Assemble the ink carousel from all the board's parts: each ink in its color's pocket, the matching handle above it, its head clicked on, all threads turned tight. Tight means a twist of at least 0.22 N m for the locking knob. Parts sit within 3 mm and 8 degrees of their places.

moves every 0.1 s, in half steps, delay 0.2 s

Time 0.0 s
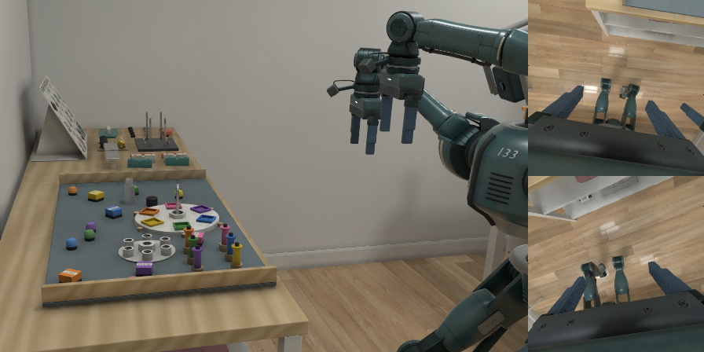C515 R570575618500600500482500598110e598532687 L573553552499600500483500599110e632512506

hold
R500496500 L500496500
R500486500e500486500 L500486500e500486500
R500474500e500472500 L500474500e500472500
R500462500e500462500 L500462500e500462500
R500452500e500458500 L500452500e500458502
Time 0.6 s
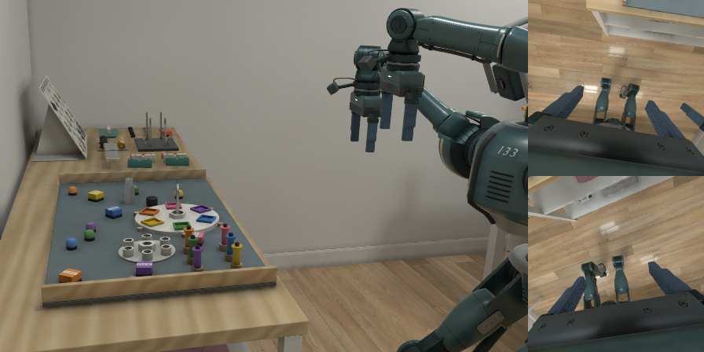C515 R570572618500600500482500598110e598529687 L573550552499600500483500599110e632509506

R500450500e500456498 L500450500e500456502
R500454500e500456498 L500454500e500458502
R500458500e500458500 L500458500e500460500
R500460500e500460500 L500460500e500460500
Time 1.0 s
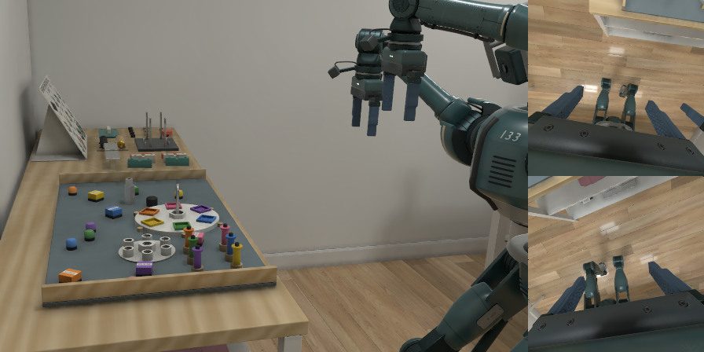C515 R570561618500600500482500598110e598520687 L573539552499600500483500599110e632500507

R500460500e500460500 L500460500e500460500
R500460500e500460500 L500460500e500460500
R500462500e500460500 L500460500e500460500
R500462500e500460500 L500462500e500460500
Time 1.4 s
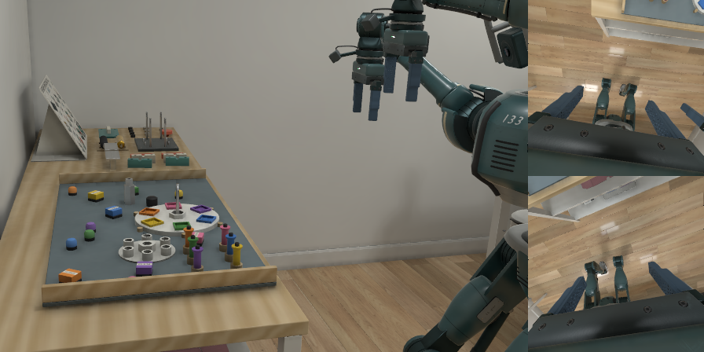C515 R570552618500600500482500598110e598511687 L573530552499600500483500599110e632491507

R500462500e500460500 L500462500e500460500
R500460500e500460500 L500460500e500460500
R500460500e500460500 L500460500e500460500
R500464500e500462502 L500464500e500460498
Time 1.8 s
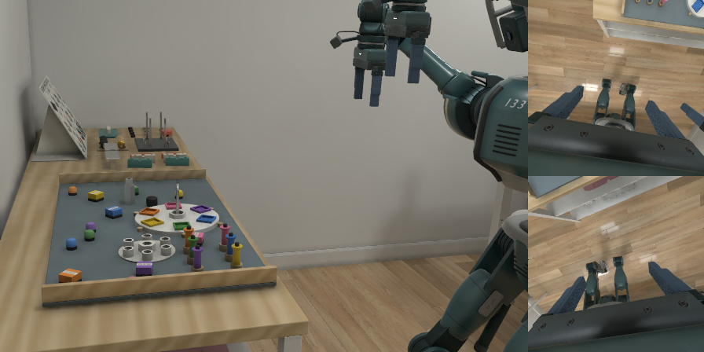C515 R570544618500600500482500598110e598502687 L573521552499600500483500599110e632482507

R500474500e497464504 L500474500e501462496
R500488500e498478502 L500488500e501476496
hold
hold
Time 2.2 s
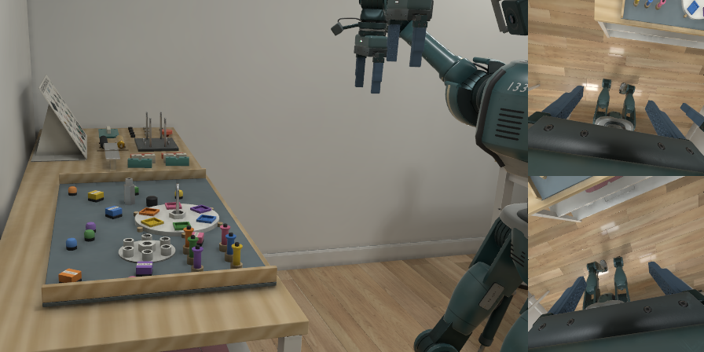C515 R570538618500600500482500598110e598495687 L573515552499600500483500599110e632475506

hold
hold
hold
R500498500 B503500497
B509498490
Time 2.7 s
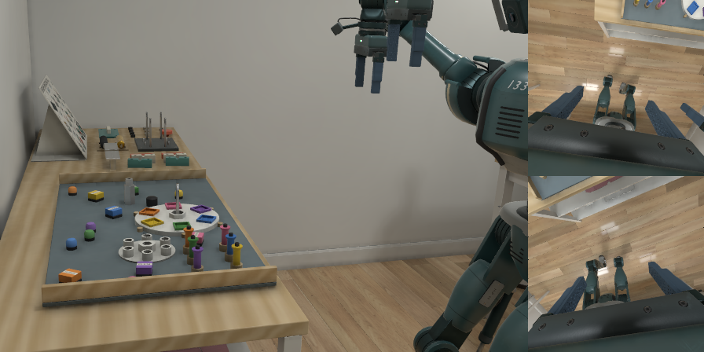C515 R570538618500600500482500598110e598495687 L573515552499600500483500599110e632475506

B519496479
B529494469
B537493459
B544491451
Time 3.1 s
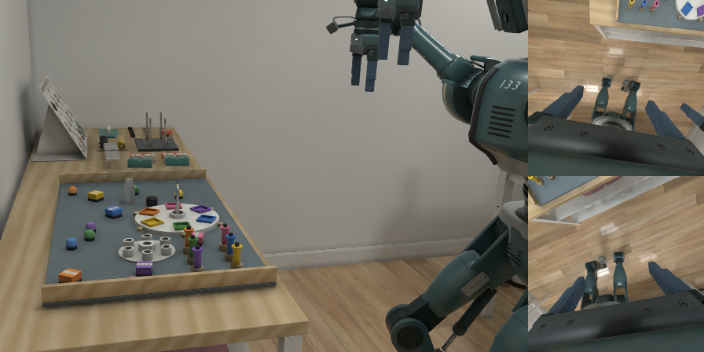C515 R566538623500600500487500599110e597495690 L566515556499600500488500599110e625475507

B551489443
B557487437
B561486432
B563485429
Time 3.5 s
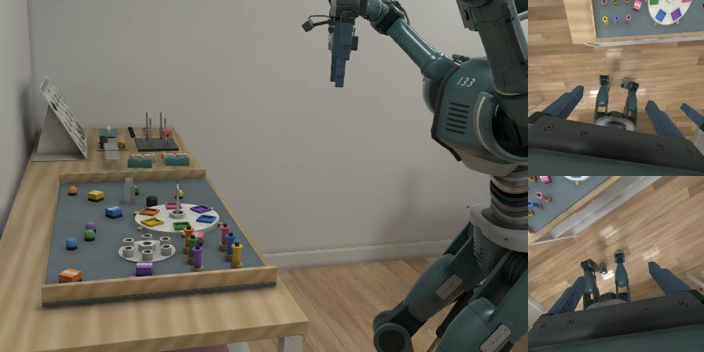C515 R551538640500600500503500600110e592495700 L541515574499600500503500600110e594475516

B565484428
B566484427
B565485428
B562485430
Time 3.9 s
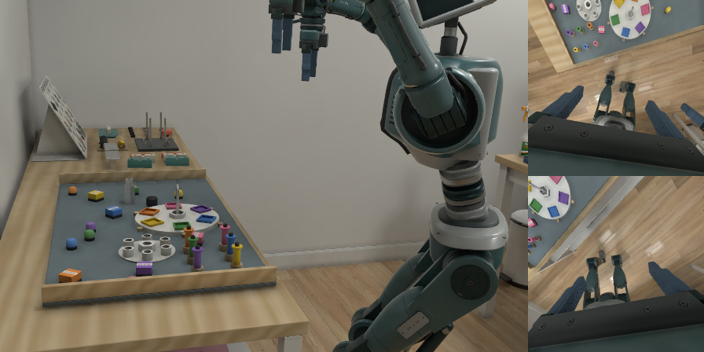C515 R533538672500600500527500596110e589495722 L507515611499600501528500596110e540475544

B558486434
B553488440
B547490448
B541491455
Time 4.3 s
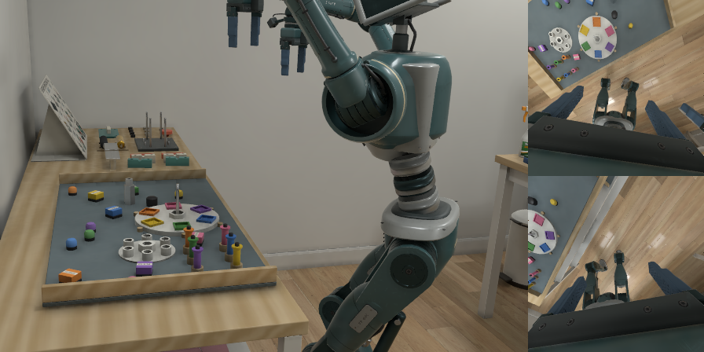C515 R526538701500600500546500589110e590495738 L488516646500600500547500588110e506475574

B533493463
B524495473
B515497483
hold
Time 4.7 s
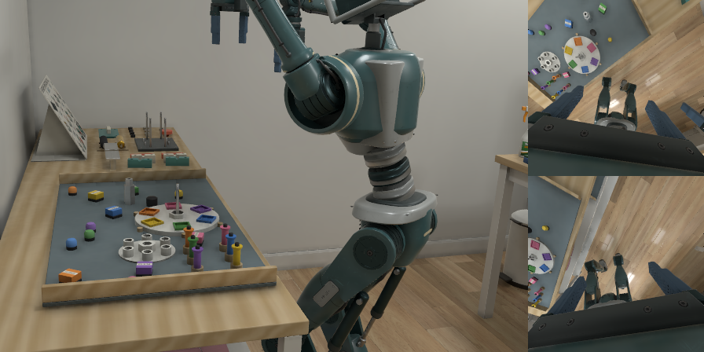C515 R524538718500600500556500583110e592495748 L480516668500600500557500582110e490475594

hold
hold
hold
hold
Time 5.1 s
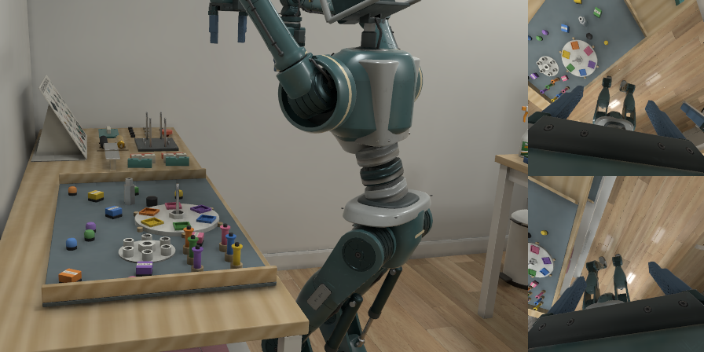C515 R524538719500600500557500582110e593495748 L480515669500600501558500582110e489475596

L488504498500498500500
L477512492500494500491
L463528490498490500500
L453544488498488498481
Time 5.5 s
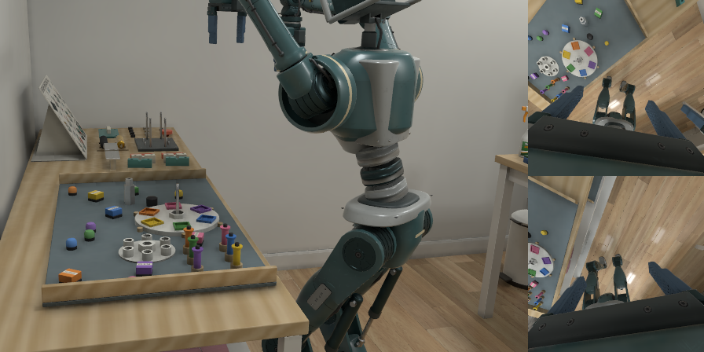C515 R524538719500600500557500582110e593495748 L477516669499600501556500583109e488475595

L444562486500482498500
L436572483500476500486e458536485
L434576482500474502500
L434578484500472502486e460540487
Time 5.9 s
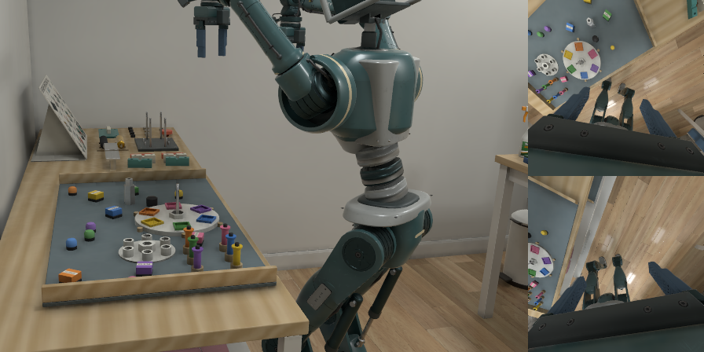C515 R524538719500600500557500582110e593495748 L465529666501600500544500590081e480481593

L436578485500468500500e453550488
L436578483500466500487e455552488
L436578483500466500500e459552491
L436578483500466502487e467548494
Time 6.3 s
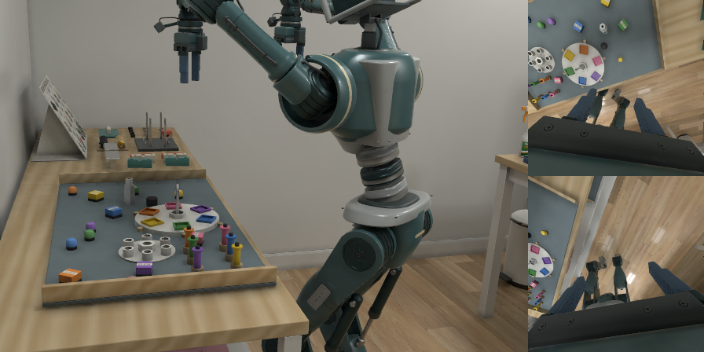C515 R524538719500600500557500582110e593495748 L450546662501600500522500598058e471492590

L438578485500466502500e470550497
L440580485500466500496e470554497
L440580485500466500500e474550499
L438580483500466502500e475554502
